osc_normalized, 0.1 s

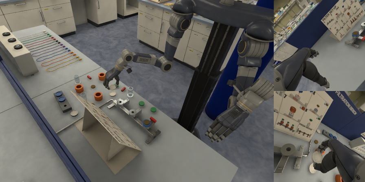R 500 -375 131, 0 -1 -100, 95 -33 0, 40, tips 15 18 124, 24 73 125, 6 74 125, -10 43 56, -22 42 51. L 443 299 292, 0 0 -100, -96 28 0, 96, tips 15 12 123, 21 -106 124, 4 -106 125, -13 -107 122, -28 -104 102. Base. Camera 1007 328 895, -54 -50 -68, -71 70 4

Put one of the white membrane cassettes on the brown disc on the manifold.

[0.011, 0.138, 0.024, -0.005, 0.003, 0.072, 0.47, 0.000, 0.000, 0.000, 0.000, 0.000, 0.000, 0.000, 0.000, 0.000, 0.000, 0.000, 0.000, 0.000, 0.000, 0.000, 0.000, 0.002, 0.000, 0.000, 0.000, 0.000, -1.00, 0.000, 0.000, 0.000, 0.000, 0.000, 0.000, 0.000, 0.000, 0.000, 0.000, 0.000, 0.000, 0.000, 0.000, 0.000, 0.000, 0.000, 0.000]
